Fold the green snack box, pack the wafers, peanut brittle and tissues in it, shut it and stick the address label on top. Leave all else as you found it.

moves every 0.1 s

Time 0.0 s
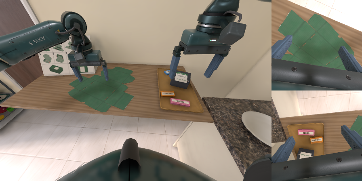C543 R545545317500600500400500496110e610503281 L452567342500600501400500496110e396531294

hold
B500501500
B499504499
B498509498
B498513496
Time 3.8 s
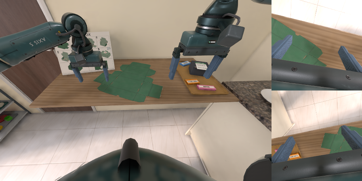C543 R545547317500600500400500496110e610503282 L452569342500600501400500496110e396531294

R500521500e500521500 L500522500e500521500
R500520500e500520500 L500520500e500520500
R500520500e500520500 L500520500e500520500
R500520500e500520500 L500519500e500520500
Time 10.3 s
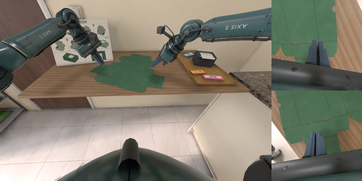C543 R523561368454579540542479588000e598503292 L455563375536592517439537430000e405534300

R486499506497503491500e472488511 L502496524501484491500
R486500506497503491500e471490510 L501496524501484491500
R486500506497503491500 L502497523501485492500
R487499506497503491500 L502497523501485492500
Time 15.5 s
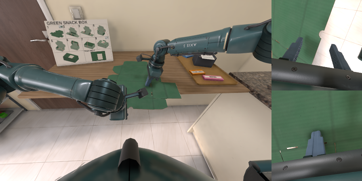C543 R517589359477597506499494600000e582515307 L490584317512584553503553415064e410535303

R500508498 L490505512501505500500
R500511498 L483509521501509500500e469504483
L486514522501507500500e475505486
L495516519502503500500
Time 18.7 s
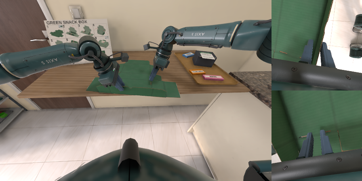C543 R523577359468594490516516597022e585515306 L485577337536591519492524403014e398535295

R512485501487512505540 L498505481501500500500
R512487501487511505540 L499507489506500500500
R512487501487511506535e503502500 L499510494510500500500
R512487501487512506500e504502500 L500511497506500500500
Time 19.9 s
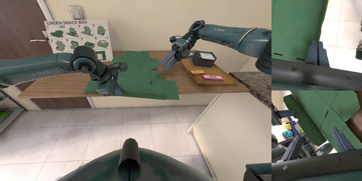C543 R538561361433567467546572552070e590522306 L484579333537588531492536407002e393536292

R507497506488512505500
R506499507487512505500
R506501508487511505500 L499504500497499499500
R505502509487511506500 L500491498494498500500
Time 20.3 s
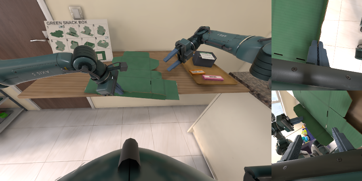C543 R541561364422554468547584528070e591527307 L484579332536589529492534406002e393536292

R504503508487511506500 L502477496490498500500
R505502508487512505500 L504467495489498500500
R506502508488512505500 L504465494490498501500
R505503509488512506500 L504465495490497501500
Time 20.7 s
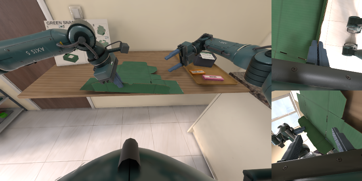C543 R544562367413541474542591503070e591533307 L486565330535592516496518402002e397530294

R505503509487512506500 L504465496490497500500
R505502509487511505500 L503466497489498500500
R505503508487511505500 L503465497489498500500
R503504507487512505500 L504465497490497500500e515481504
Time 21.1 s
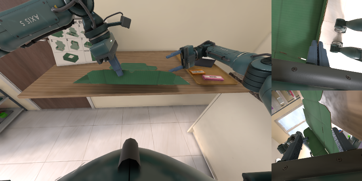C543 R546563371406529483532592477070e593538307 L487549328535594501500501400002e403523297

R502505505488512506500 L504466498490497500500e515481503
R497507502488511506500 L504466498489497500500
R494509499488511505500e518501488 L503468499490498500500e510492502
R495506498493507503500 L502481499494499500500e510492502
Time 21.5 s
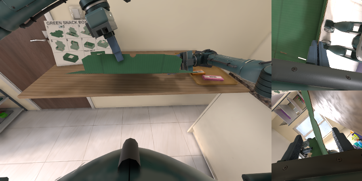C543 R545566372402519495519588457070e600540302 L489535328535593489503487401002e410516298

hold
hold
hold
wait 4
L500500501
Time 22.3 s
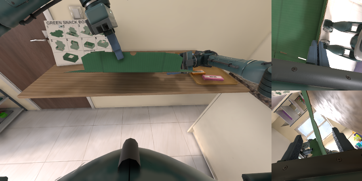C543 R544566372402519495519588457070e602540301 L489534328535593488503486401002e411514299

hold
hold
hold
R489502500500497505500
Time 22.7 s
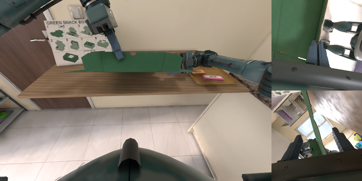C543 R544566372402518495518588457070e602540301 L489534328535593488503486401002e411514299

R478505499501494510500
R473506498502493512500
R473504498502494512460
R466502497501493511500
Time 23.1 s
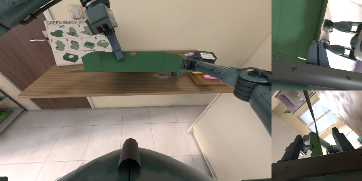C543 R532568371401501485507592461065e592548306 L489534328534593488503486401002e411514299

R461500495500493510460
R465499495499495507460 L500500500
R476499497499498503460
R487499498500500501460
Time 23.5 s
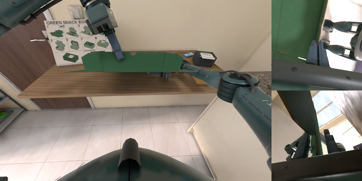C543 R518568369403492479501592460029e583552310 L489534328534593488504486401002e411514299

R496499499501500500466
R499497502507500500500 L501502499502500499500
R500495504514500501500 L501505498504501499500
R499494504517500501500 L501505498505501500500
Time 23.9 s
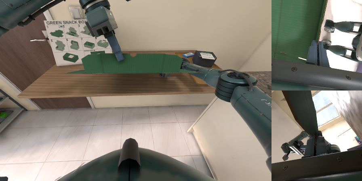C543 R518567370403494478500596473002e582552310 L489536327534594491503489401002e410515298

R499494503517500500500 L501504498505501500500
R500494503517500500500e495490503 L502504498505500499500
R500494503517500500500 L501505498505500499500
R499496502518500500500 L501507499504501500500
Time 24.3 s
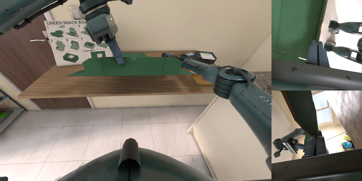C543 R519564372403499477499600498001e579549312 L489538326534594498504496400002e408515297

R499499502518500500500 L501510499504501500500
R500500502518500500500 L502511499505501499500
R500500501518500500500 L501511498505501499500
R500500500517500500500 L502511498505501500500
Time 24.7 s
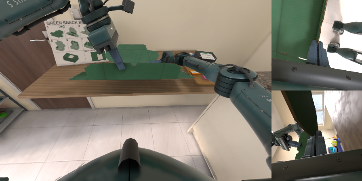C543 R519564372403504477498597524001e579548312 L489543325534594504504503400002e405517296

R500500500517500499500 L502511498505501500500
R500501500518499499500 L501511499505501499500
R499502499518499500500 L501512499505501499500
R499503499517500500500 L501513499504501500500
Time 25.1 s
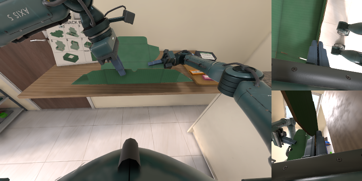C543 R519564372403509479498588548001e582547311 L490548325534593511504510401002e403519296

R500503499517500500500 L502514499504501500500
R500504498517500500500 L502515499505501500500
R500506498517500500500 L501516499505501500500
R500506498518500500500 L501516499505501500500
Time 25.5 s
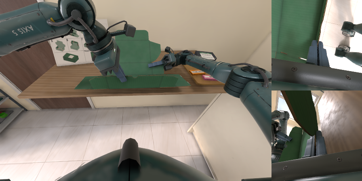C543 R519566372403514482497573569001e586546309 L490555324534592518504517402002e401521295

R500507497518500500500 L501516499505501500500
R500507497517500499500e511496496 L501515499505501500500
R500507497517500499500 L501514499504501500500
R500510497517500499500 L501516500504501501500
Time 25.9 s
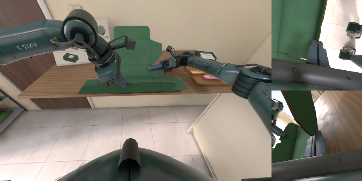C543 R519569370403518486497552585001e591546307 L490562324534591524505524403002e399524295

R501513497517500499500 L501519500505501501500e499505500
R500516497517500498500 L501521499505501501500e499505500
R500517496517500498500 L501522499504501501500e499507501
R500518496517500497500 L501523499504501501500
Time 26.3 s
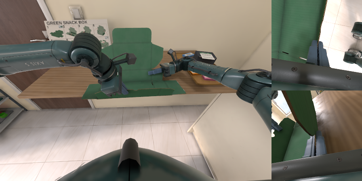C543 R520576369403521490497529596001e595549305 L491571324534589531505531405002e398527295

R500518497516500497500 L501521500504502501500
R500512498510500497500 L500513500503502502500
hold
hold
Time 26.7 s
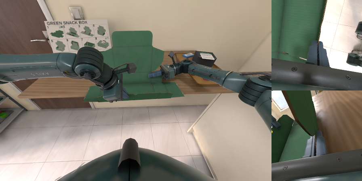C543 R520578368403521492496518598001e597551303 L491576324534588534505535406002e398530295

hold
L501500500500501501524
R500506501
hold
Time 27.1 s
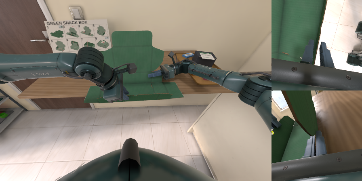C543 R520578368403521492496518598001e597550304 L491576324534588534504535406020e398530295

L499500501499501501500
hold
hold
L496491497
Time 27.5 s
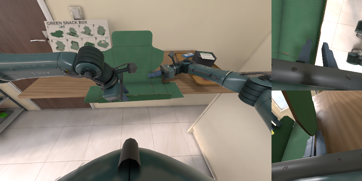C543 R520578368403521492496518598001e597550303 L491576324533588533503534406026e398530295

L490475492
L483471492499500497506
L480481500498501494500
L476493509496502490500
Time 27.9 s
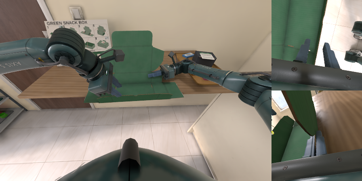C543 R520578368403521492496518598001e597551304 L483566322539587531504532405032e391528289

L470500516495502486500
L466502519494503483500
L465502520494503482500
L466503521495503482500
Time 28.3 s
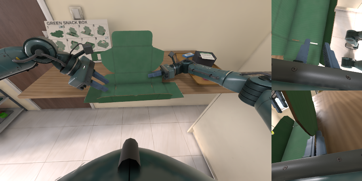C543 R520578368403521492496518598001e597551303 L468566330561576522507522403032e377538274

L468504521495503483500
L471508523494503483500
L476512526494503483500
L480516528495503483500
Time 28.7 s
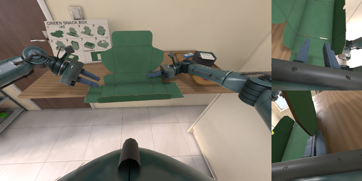C543 R520578368403521492496518598001e597551303 L456570341580558512507511401032e375546269

L483519528495503483500
L484521529495503483500e514520518
L484521530494503483500
L488516523496502487500
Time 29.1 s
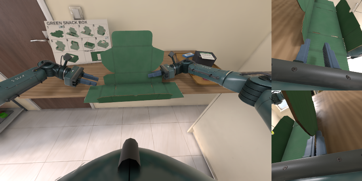C543 R520578368403521492496518598001e597550303 L449579353593536504504501400032e381555277

L495508511499501494500
hold
hold
hold
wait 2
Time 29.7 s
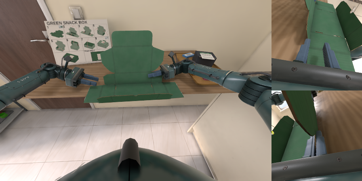C543 R520578368403521492496518598001e597550303 L449580355594534504504501400032e383557279

L499500501
hold
hold
L500500501499500500500
hold
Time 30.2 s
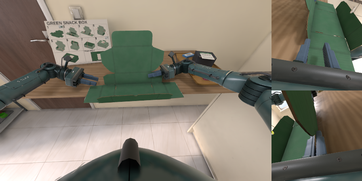C543 R520578368403521492496518598001e597550304 L448580355594534503504500400032e383557279

L500502503
L504507512500498500500
L510510521500496500500
L517508517500497500500
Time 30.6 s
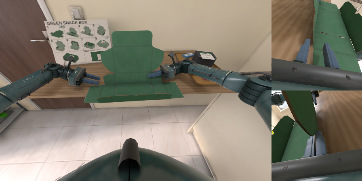C543 R520578368403521492496518598001e597550304 L450582360594534506507500400032e387559282

L522504507500498500500
L521501499
L516500494500499500500
L510501486500497500500
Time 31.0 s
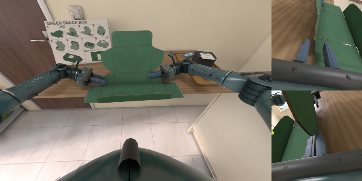C543 R520578368403521492496518598001e597550303 L459583360594534508508500400032e388560283

L508501479500496500500
L513500478500495500500
L520500481500493500500
L528501488500492500500e493496492
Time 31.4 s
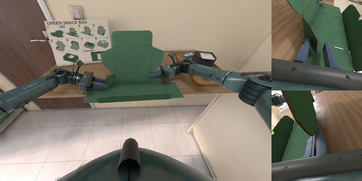C543 R520578368403521492496518598001e597550304 L465583351593534516517500401032e381560275

L533500496500492500500e500494503
L531500503500494500500e506497510
L526500507500496500500e510501513
L520500514499497500500e512502515
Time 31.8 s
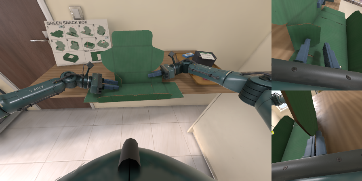C543 R520578368403521492496518598001e597550303 L478583351591534525527500404032e383558278

L514501519e513501516
L508501513500499500500
hold
L500501501
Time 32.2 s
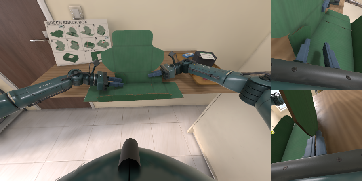C543 R520578368403521493497518598001e597550303 L482582356590534527529500404031e386558282

R500506500500500497500
hold
L497500500500501500500
L483500491500505500500
L467500481500510500500
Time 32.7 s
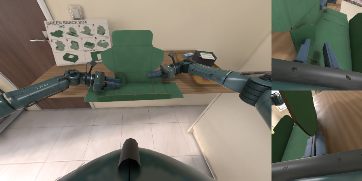C543 R520578368403521493497517598001e597550303 L477582353591534522523500403032e385559281

L457500476500513500500
L455500474500513501500
L455503472499510505500
L458507471499507509500
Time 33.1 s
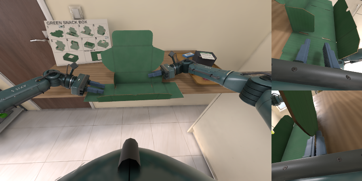C543 R520578368403521493497517598001e598550303 L458583342592539507508500400032e378557271

L471507473499504509500
L485506475499501507500
L496505474
L505504474
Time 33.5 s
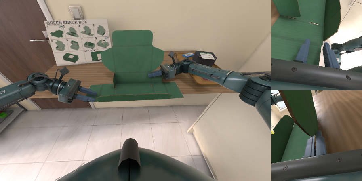C543 R520578368403521493497517598001e598550303 L452586330588547505506500400032e372553260

L514503484
L519501496e502498506
L519500504500501500500
L516500509
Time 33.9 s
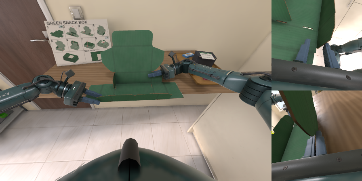C543 R520578368403521493497517598001e598550303 L460586328588547505505500400032e372553261

L510501517500502500500
L507501523500504500500
L510500525500506500500
L517500522500507500491
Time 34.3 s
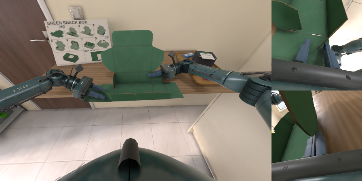C543 R520578368403522493497517598001e598550303 L464586338588547498498500400032e378556271

L524501514500508500500
L528501506500507500483
L529500499500506500500
R500506501 L529500493500505500500
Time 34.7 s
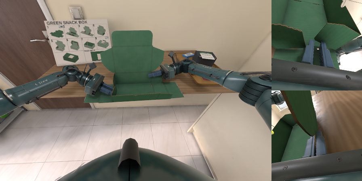C543 R520578368403522492496517598001e597550303 L476586339588547489487500401014e386558282

L524500487500503500500
L517500483
L509501488500501500500
hold
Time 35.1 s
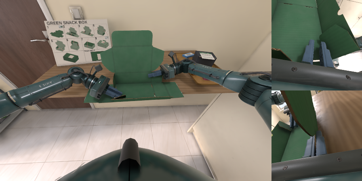C543 R520578368403522492496517598001e597550304 L483586334587547487485500401014e387559283

hold
L498500502500499500500
L485499509500497500500
L470496515500494501500
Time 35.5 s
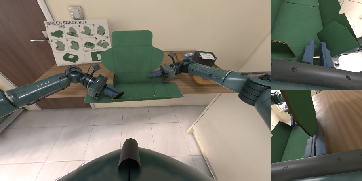C543 R520578368403522492496517598001e597550304 L478586336588547489488500401014e386558282

L462488511502492503500e482485483
L460481503504492505540e478480477
L460484495506491507540e475480468
L461491489506489509540
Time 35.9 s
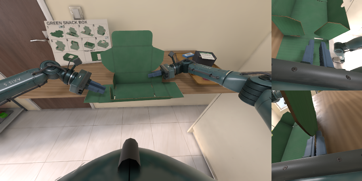C543 R520578368403522492496517598001e597550304 L461579336584555505502507400014e377551271

L466501483507488509540
L470510479507488510540
L471514477507488510540
L472515477507489509540
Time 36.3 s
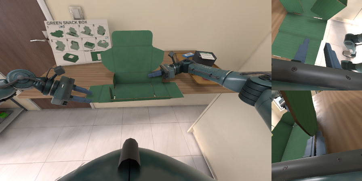C543 R520578368403522492496517598001e597550304 L447583327572564527518520404041e368545251

L472519478507489509540
L473524481507488510540
L475531485506488510540
L478535488505490508539
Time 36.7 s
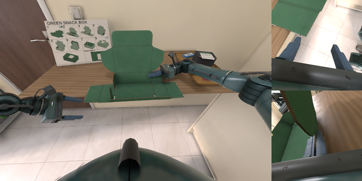C543 R520578368403522492496517598001e597550304 L435595319556570545531533411077e365540233

L487523493504494505500
L495508498
L499502501
hold
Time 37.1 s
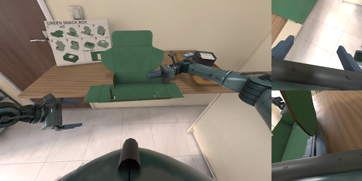C543 R520578368403522492496517598001e597550304 L433599318552570549533536413102e365539230

L503502502
L514511507
L524520512499499500500
L523518511
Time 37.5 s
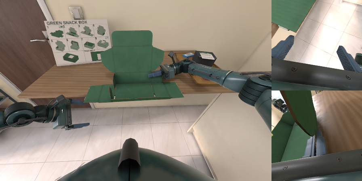C543 R520578368403522492496518598001e597550303 L440604321552570549534536413102e366543237

L515510508500499500500
L507497504
L502484502
L501472501
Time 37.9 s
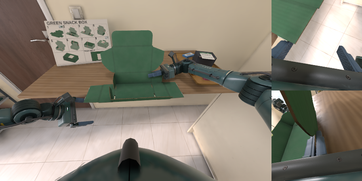C543 R520578368403522492496517598001e597550304 L443601323551570549534536413102e366545241

L503465501
L508464501
L512464501
L516466502500500502500
